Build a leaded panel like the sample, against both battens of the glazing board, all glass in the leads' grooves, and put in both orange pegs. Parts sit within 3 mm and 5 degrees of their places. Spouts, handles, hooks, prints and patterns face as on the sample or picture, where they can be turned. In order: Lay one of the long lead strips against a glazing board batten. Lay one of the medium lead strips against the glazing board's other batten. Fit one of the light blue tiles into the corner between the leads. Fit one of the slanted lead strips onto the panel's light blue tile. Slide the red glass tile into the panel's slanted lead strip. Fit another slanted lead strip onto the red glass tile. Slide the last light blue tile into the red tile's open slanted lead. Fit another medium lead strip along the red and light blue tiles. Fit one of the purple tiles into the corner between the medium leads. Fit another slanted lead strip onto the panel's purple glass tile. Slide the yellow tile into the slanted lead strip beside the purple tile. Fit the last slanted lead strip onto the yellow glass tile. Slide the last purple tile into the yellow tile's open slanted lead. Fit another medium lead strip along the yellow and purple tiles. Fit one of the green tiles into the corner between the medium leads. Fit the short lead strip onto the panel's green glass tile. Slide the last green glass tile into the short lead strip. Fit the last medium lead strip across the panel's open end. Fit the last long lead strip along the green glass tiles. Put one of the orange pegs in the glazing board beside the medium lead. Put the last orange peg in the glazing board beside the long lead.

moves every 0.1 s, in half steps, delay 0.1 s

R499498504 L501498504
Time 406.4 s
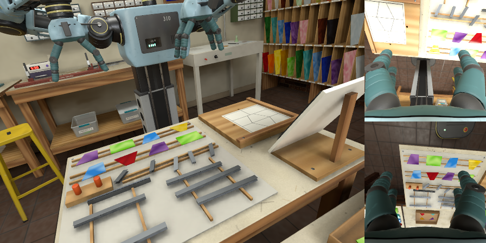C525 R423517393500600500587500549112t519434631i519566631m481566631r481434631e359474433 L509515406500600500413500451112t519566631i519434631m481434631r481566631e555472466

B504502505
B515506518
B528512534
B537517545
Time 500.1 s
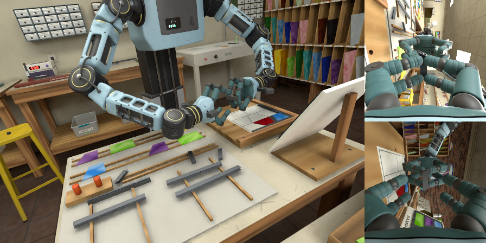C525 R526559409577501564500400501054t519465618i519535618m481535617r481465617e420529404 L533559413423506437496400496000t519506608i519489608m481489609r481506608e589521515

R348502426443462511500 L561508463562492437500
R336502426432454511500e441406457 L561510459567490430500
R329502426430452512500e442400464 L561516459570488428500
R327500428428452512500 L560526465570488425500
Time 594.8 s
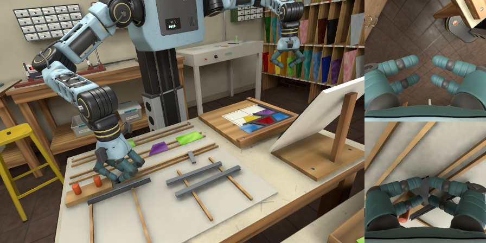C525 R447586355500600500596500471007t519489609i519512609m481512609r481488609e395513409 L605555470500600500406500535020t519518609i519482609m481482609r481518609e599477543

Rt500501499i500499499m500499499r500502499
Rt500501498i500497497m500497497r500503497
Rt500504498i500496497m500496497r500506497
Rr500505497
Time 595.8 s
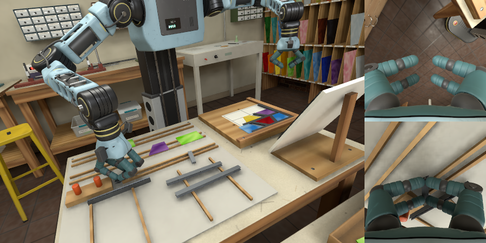C525 R447585355500600500596500471000t519492609i519508608m481508608r481492608e395513409 L605555470500600500406500535020t519518609i519482609m481482609r481518609e599477543

R541442529500496500500
R577452552500494500500
R608466571500492500500
R630478584500490500500
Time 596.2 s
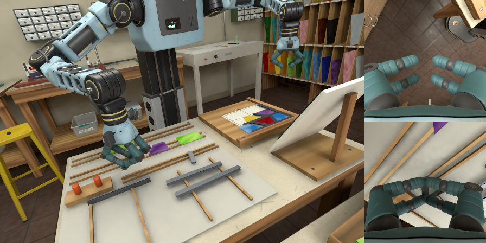C525 R454577360500600500596500473000t519492609i519508609m481508608r481492608e395511408 L605555470500600500406500535020t519518609i519482609m481482609r481518609e599477543

R641484590500488500500
R644488593500486498500
R646490593500486498500
R646494595500486498500
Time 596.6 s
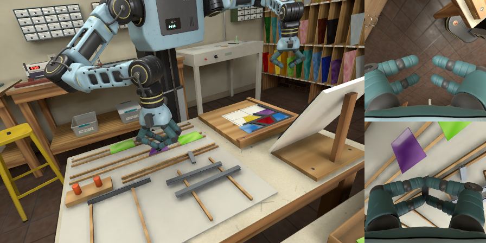C525 R476575373499600500598501479000t519492609i519508609m481508608r481492608e405520405 L605555470500600500406500535020t519518609i519482609m481482609r481518609e599477543

R648496594500486498500
R648500594500486498500
R646502593500486498500
R644506595500486498500
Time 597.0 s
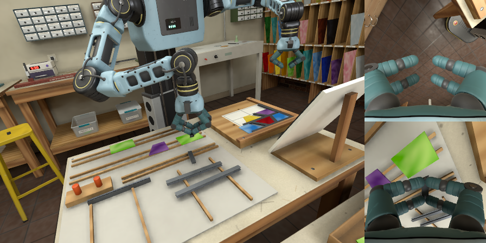C525 R497575386499600500599501485000t519492609i519508609m481508608r481492608e424531403 L605555470500600500406500535020t519518609i519482609m481482609r481518609e599477543

R644510595500488498500
R642512594500488498500
R639514592500488498500
R624512582500488498500
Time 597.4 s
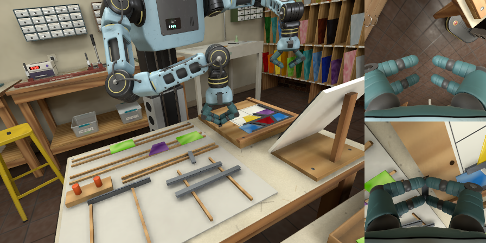C525 R523577402499600500600501493000t519492609i519508609m481508608r481492608e446536406 L605555470500600500406500535020t519518609i519482609m481482609r481518609e599477543

R606510571500490498500
R579508553500492498500
R556506538
R530504522
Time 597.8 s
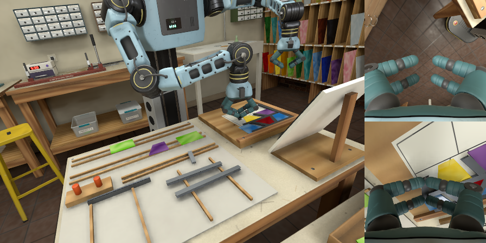C525 R541578413499600500600501499000t519492609i519508609m481508608r481492608e464535411 L605555471499600500406499535020t519518609i519482609m481482609r481518609e599477543

hold
hold
hold
hold
R498508500498498498500
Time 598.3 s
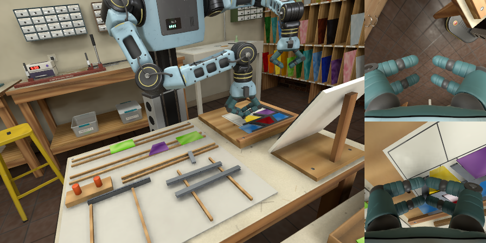C525 R543579415500600500600500499000t519492609i519508609m481508608r481492608e468535413 L605555470499600500406500535020t519518609i519482609m481482609r481518609e599477543

R496516499
R496522499
R496524499
R496522501
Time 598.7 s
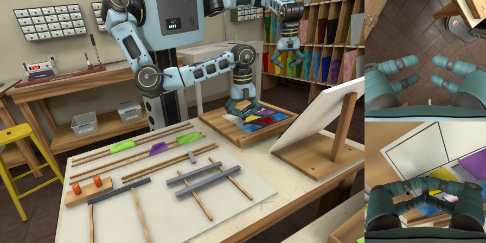C525 R543581415500600500600500500000t519492609i519508609m481508608r481492608e467535413 L605555471499600500406499535020t519518609i519482609m481482609r481518609e599477543

R496518501
hold
hold
hold
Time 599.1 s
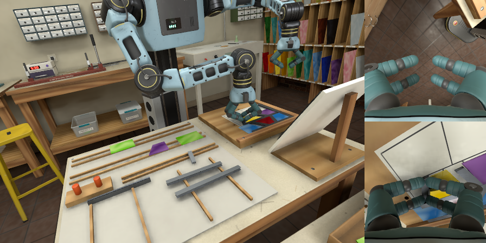C525 R543584415501600500600499500000t519492609i519508608m481508608r481492608e467536413 L605555471499600500406500535020t519518609i519482609m481482609r481518609e599477543

R498500500
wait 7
Rt500503498i500496497r500503498
Rt500501499i500498499m500498499r500502499
Rt500499500i500501500m500501500r500499500
Rt500497500i500503500m500503500r500497500
Rt500495500i500505500m500505500r500495500
Rt500488500i500512500m500512500r500488500
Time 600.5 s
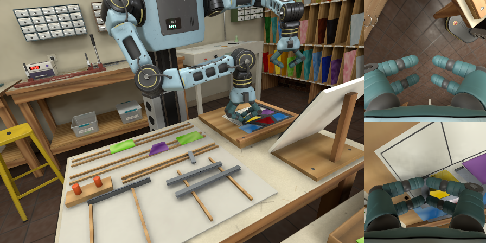C525 R543584415500600500600500500003t519490608i519509608m481509608r481490608e467536413 L605555471499600500406499535020t519518609i519482609m481482609r481518609e599477543

Rt500488500i500512500m500512500r500489500
hold
hold
Rt500499501i500502501
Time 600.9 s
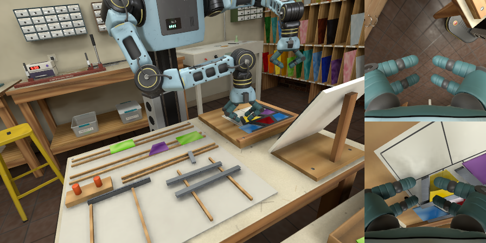C525 R543584415500600500600500500026t519479608i519520609m481520609r481480609e467536413 L605555470499600500406499535020t519518609i519482609m481482609r481518609e599477543

hold
R498498500500500498500
R496500499499500494500r500499501
R496500499501500486500
R496498499500500480500
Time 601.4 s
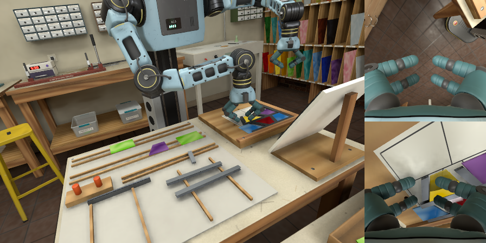C525 R543584415502600500600498500029t519478609i519522609m481522609r481478609e466536413 L605555470499600500406499535020t519518609i519482609m481482609r481518609e599477543

R498496498501500474500
R498496498500500471500
R504494499499500473500
R514496501500500480500
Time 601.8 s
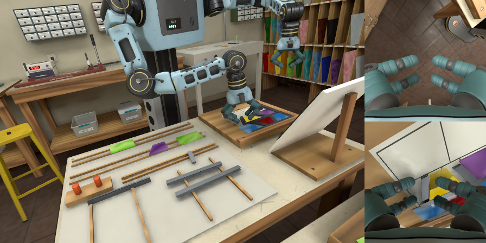C525 R544583414514599500599486500029t519478609i519522609m481522609r481478609e460538413 L605555470499600500406499535020t519518609i519482609m481482609r481518609e599477543

R522496500
R527498499
R527498499501500496500
R522498500
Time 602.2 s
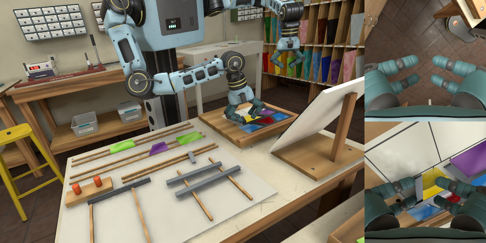C525 R548583414522598500598478500029t519478609i519522609m481522609r481478609e459538413 L605555471499600500406499535020t519518609i519482609m481482609r481518609e599477543

R516498501
hold
R496498501
R484496501
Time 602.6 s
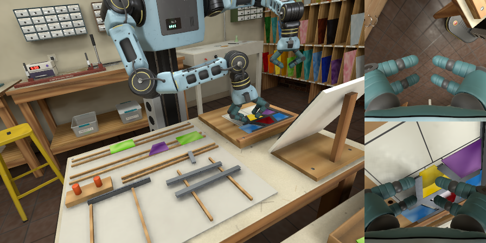C525 R550583414523597500597477500029t519478609i519522609m481522609r481478609e461538414 L605555470499600500406499535020t519518609i519482609m481482609r481518609e599477543

R478490500
R478482500
R486480499
R492486500
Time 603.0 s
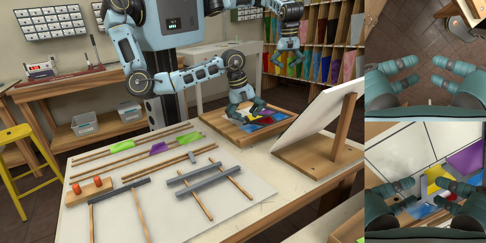C525 R548582414523597500597477500029t519478609i519522609m481522609r481478609e459538413 L605555470499600500406499535020t519518609i519482609m481482609r481518609e599477543

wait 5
R496498499
hold
hold
R496496499500498500500t500499500i500501500m500501501r500499500
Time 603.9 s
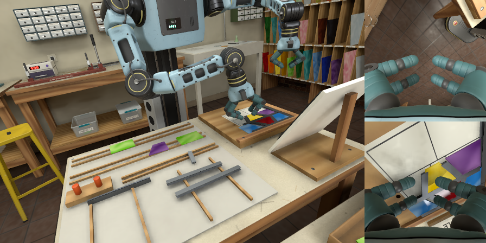C525 R547580414523597500597477500029t519478609i519522609m481522609r481478609e459538413 L605555470499600500406499535020t519518609i519482609m481482609r481518609e599477543

R494486499498490502500t500489507i500511507m500512508r500488507
R488476498498480502500t500488508i500512508m500513509r500487508
R462474488495462503500i500511507
R431478476493444505500
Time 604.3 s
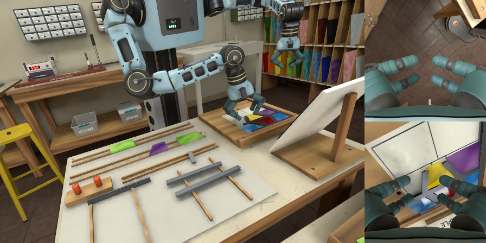C525 R546578414523597500597478506047t519468616i519531616m481532616r481468616e459538412 L605555471499600500406499535020t519518609i519482609m481482609r481518609e599477543

R397482463491426506500t500498501m500502501r500498501
R375484454491412506500
R359488451490404508500
R353490450490400510500
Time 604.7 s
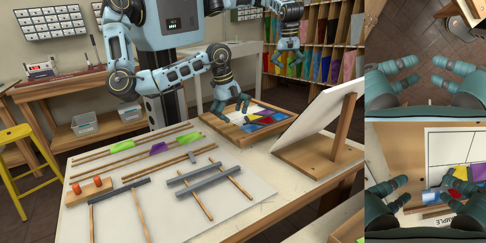C525 R534575409520598503590481539053t519465618i519535618m481535617r481465617e447535404 L605555470499600500406499535020t519518609i519482609m481482609r481518609e599477543

R351494449488400510500
R353498448488400510500
R352502447488398510500
R352506447490398510500
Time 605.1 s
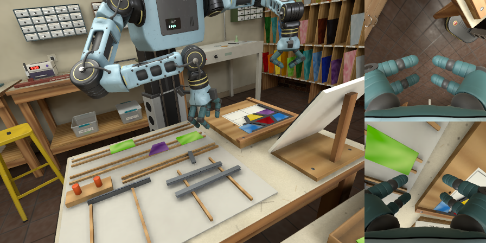C525 R508574400512599505552489585054t519465618i519535618m481535617r481465617e427525396 L605555470499600500406499535020t519518609i519482609m481482609r481518609e599477543

R351510449490398510500
R355512450490402510500
R366512456490410510500
R382510460490420508500
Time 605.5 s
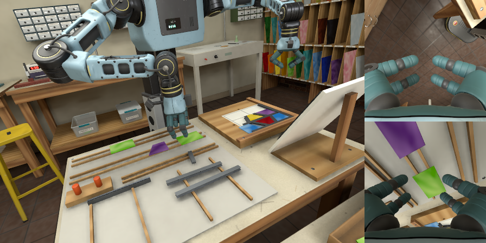C525 R485576392505600504500496600054t519465618i519535618m481535617r481465617e409509393 L605555470499600500406499535020t519518609i519482609m481482609r481518609e599477543

R408508469493438507500
R435506479495454505500
R462504488
R480502496498486502500
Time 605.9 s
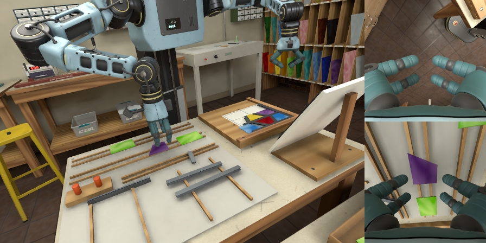C525 R471577387501600501468499595054t519465618i519535618m481535617r481465617e399496395 L605555470500600500406500535020t519518609i519482609m481482609r481518609e599477543

R492500498
hold
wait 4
R500500502
hold
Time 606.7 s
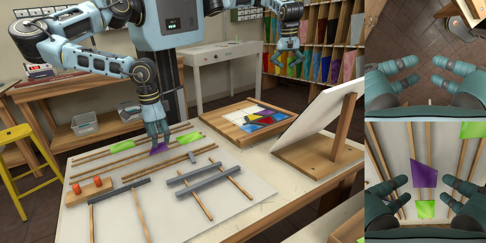C525 R469578387500600500463500593054t519465618i519535618m481535617r481465617e398494395 L605555470500600500406500535020t519518609i519482609m481482609r481518609e599477543

hold
R500508502
R502518502
R502528502500502500500
R500532500
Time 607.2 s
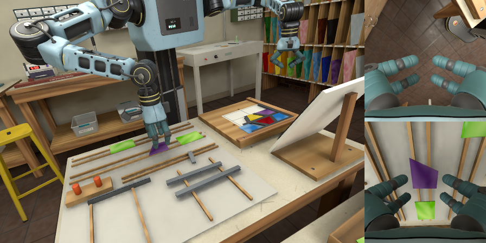C525 R469579387500600500463500593054t519465618i519535618m481535617r481465617e398495395 L605555470500600500406500535020t519518609i519482609m481482609r481518609e599477543

R500534500
R500532502
R500526502
R498520502
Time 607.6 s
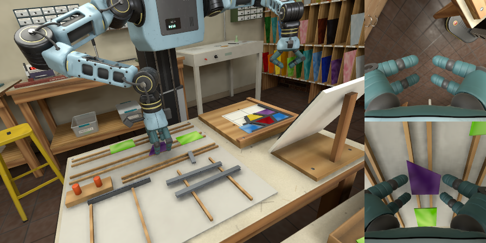C525 R470585387500600500464500593054t519465618i519535618m481535617r481465617e400499395 L605555470500600500406500535020t519518609i519482609m481482609r481518609e599477543

hold
hold
hold
hold
Rt500501500i500498500m500498500r500502500
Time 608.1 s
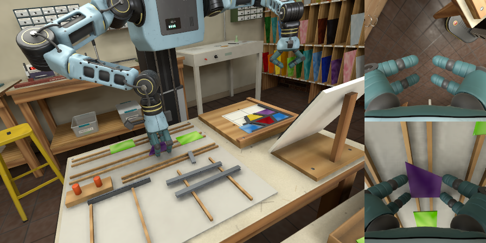C525 R470586387500600500464500593054t519465618i519535617m481535617r481465617e400500395 L605555470499600500406500535020t519518609i519482609m481482609r481518609e599477543

Rt500504499i500494499m500494499r500506499
Rt500505499i500493499m500493499r500507499
Ri500494498m500493498r500506498
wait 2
R500486500
R500468502500502500500
R509448504500512500500
